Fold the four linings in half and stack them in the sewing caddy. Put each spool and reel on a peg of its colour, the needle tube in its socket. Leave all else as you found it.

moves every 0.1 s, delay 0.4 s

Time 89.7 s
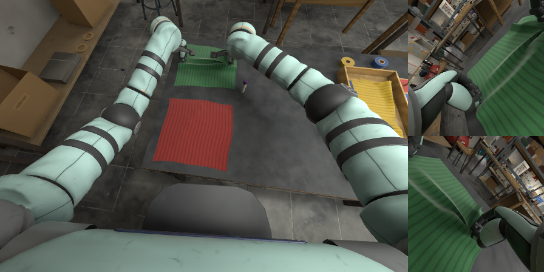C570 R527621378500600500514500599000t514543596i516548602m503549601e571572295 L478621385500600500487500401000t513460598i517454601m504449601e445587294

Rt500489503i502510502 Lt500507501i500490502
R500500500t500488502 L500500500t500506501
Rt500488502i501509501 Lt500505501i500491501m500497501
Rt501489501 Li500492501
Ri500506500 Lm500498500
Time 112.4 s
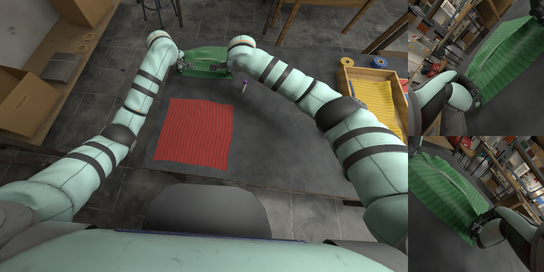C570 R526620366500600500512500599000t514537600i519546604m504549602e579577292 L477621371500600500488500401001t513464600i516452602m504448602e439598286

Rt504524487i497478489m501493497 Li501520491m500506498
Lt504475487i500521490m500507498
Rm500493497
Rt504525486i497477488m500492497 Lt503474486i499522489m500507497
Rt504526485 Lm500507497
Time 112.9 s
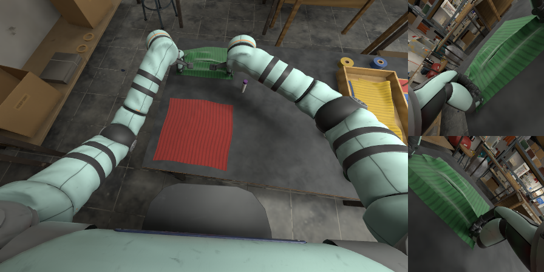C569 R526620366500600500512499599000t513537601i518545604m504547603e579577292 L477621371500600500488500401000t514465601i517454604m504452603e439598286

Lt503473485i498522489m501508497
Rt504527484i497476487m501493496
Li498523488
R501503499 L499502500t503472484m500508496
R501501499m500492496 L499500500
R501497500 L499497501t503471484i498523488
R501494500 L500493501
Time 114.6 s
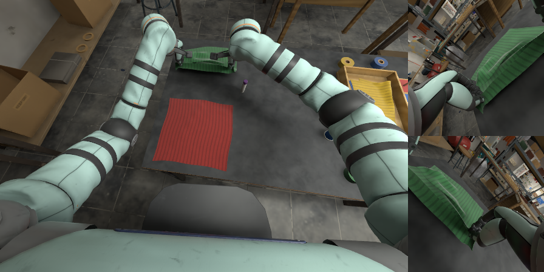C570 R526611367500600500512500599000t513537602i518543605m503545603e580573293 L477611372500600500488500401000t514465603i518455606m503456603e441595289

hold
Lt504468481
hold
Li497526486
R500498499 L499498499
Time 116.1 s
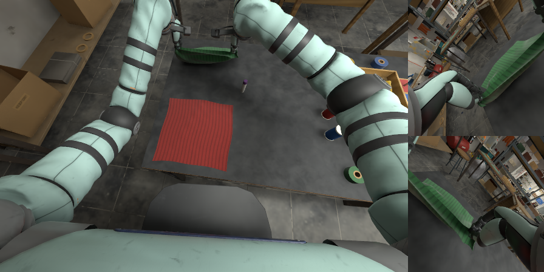C570 R527595369500600500512500599000t513537602i518543605m503545603e579565297 L477595375500600500488500401000t513461602i519456606m503460602e444588294

R500483501 L500483501
R500488500 L500488500
R500493499 L500493499
R500497499
hold
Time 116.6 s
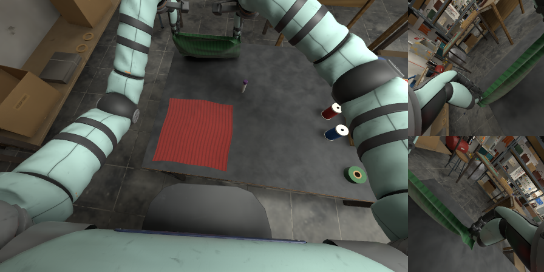C570 R527583371500600500512500599000t513537602i518543605m503545603e578559299 L477583377500600499488499401000t513461602i519456606m502460602e446580299

hold
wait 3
R500493498e498496499 L500494498501500500500e501495499
R500485498501500500500e496490496 L500486498e503486497
R500478497e493483493 L500478497e504475494
R500474497e491478492 L500473496501499500500e505469493
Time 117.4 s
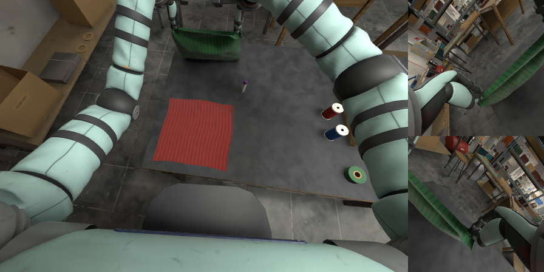C570 R527580371500600500512500599000t513537602i518543605m503545603e577557299 L477580377500600500488500401000t513461602i519456606m502460602e447579300

R500471497e489476492 L500470497e505467494
R500474498e490477493 L499474499e504468495
R500478499e491479493 L500478500e502470495
R500482500501500500500e492480493 L500482499e500472495
R500480499e491479493 L500480499e501472495
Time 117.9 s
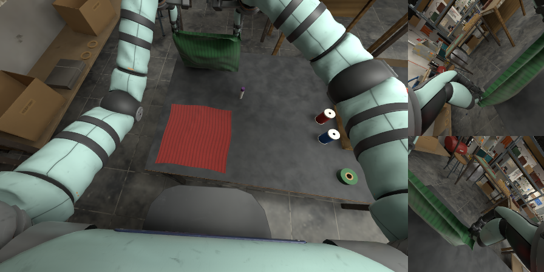C567 R527580375500600501512499599000t513537602i518543605m503545603e576558301 L478580381500600501489501401000t513461602i519456606m502460602e449578302

R500479498e491479493 L500479498e502471495
R500480498500500500500e490478494 L500480498e501471495
R500479499e490478494 L499480499e501470496
R500481499e490479494 L500481499e502471496
R500482499e489480494 L500481499500500500500e502471496
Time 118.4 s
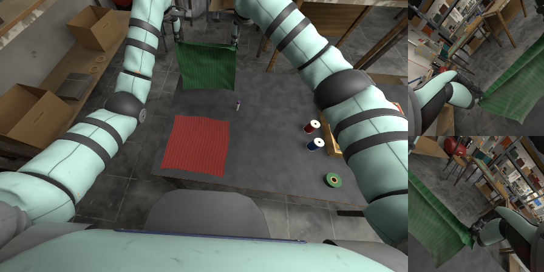C564 R528581382500600501512499599000t513537602i518543605m503545603e572560304 L478582388500600501489501401000t513461602i519456606m502460602e452576306

R500483499500500500500e488481494 L500483499e502472496
R500489499e489486494 L500489499e503476496
Re491495496 L500496499500500500500e503487498
R500499499500500500500 Le502496500
hold
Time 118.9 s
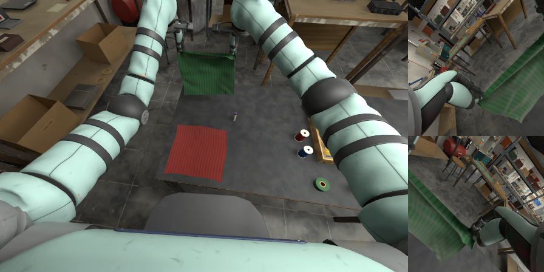C561 R528584389500600501512499599000t513537602i518543605m503545603e568561307 L478585395500600501489501401000t513461602i519456606m502460602e453574310

hold
R501497498
hold
R500497497
hold
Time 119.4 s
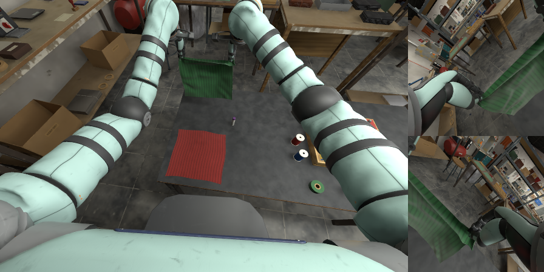C560 R528588392500600500512500599000t513537602i518543605m503545603e565564308 L479588398500600500489500401000t513461602i519456606m502460602e454574310

hold
hold
hold
hold
hold
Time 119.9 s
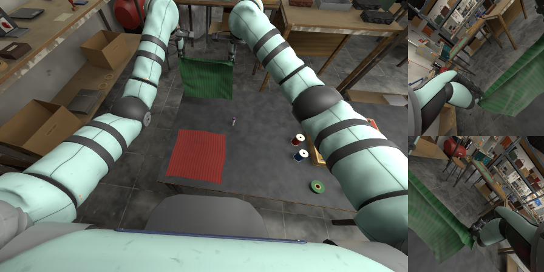C560 R528588392500600500512500599000t513537602i518543605m503545603e565564308 L479588398500600500489500401000t513461602i519456606m502460602e454574310

R498498496500501500500 L497498497500501500500
R495498493500502500500 L494498497500502501500e493499502
R491498491500503501500 L492498496499503501500e489499503
R489498490500503501500 L489498496499503501500e488499502
R487498487499504501500 L487498495500504502500e486500501
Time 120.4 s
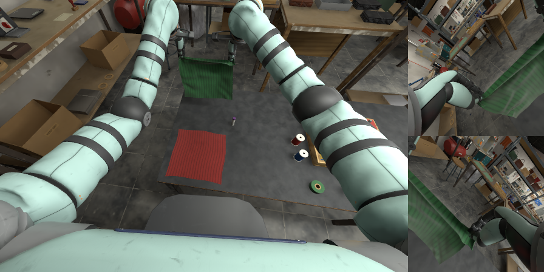C560 R528588392500600500512500599000t513537602i518543605m503545603e565564308 L479588398500600500488500401000t513461602i519456606m502460602e454574310

R484497485499505502500 L486497494500505502500e483500501
R481498483499506502500 L484497494499506502500e484500501
R479499481499506503500 L482498494499507502500
R477498480499507503500e490502499 L480498493499507503500
R475498479499508503500e491498500 L479498492499507503500
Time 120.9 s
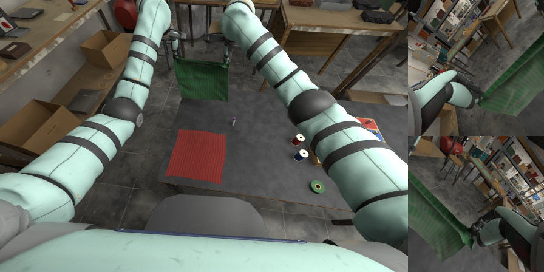C560 R522588386498600499518501598000t513537602i518543605m503545603e563566307 L473588396497600500482499402000t513461602i519456606m502460602e449575310

R474498478499508503500e491496500 L479498492499508503500
R475498478499508503500e488497500 L479498492499508503500
R475498478499507503500e486497500 L480498492499508503500
R474499478499507503500e487493501 L480498492499508503500
R474498478499508503500e488488503 L480498492499507503500
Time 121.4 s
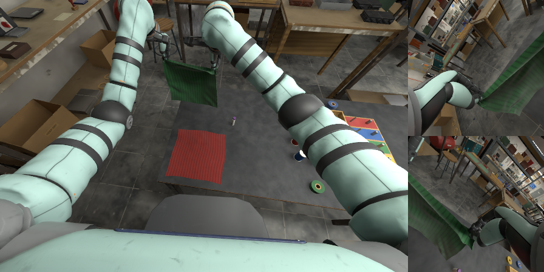C560 R509588376492600499531504595000t513537602i518543605m503545603e558569306 L462588393492600499469496405000t513461602i519456606m502460603e441577310

R474498478499508503500e488485503 L481498492499507503500t505473483
R474498479499508503500e486485502 L481498492499508503500
R474498479499508503500e482489500 L481498492499508503500
R474498479499507503500e481487500 L481498491499508504500
R474498479499507503500e481486499 L482498491499508504500
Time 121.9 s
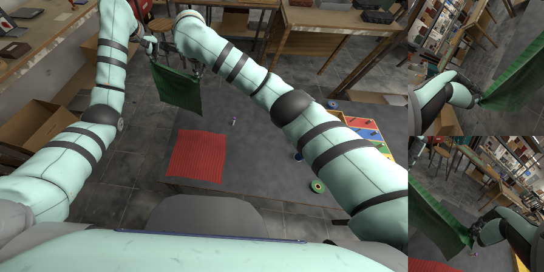C560 R494588365486599499544507589000t513537602i518543605m503545603e552566307 L450588389486599499456493411000t512461602i519456606m502460603e434579309

R475498480498507503500e481484498 L483498492499507503500
R477498482499507503500e481486497 L485498492499506502500
R480498483499506503500e482491496 L487497493499506502500
R482498485499505503500e484491496 L489498493499505503500
R485498488500504502500e487487497 L491499494499504502500
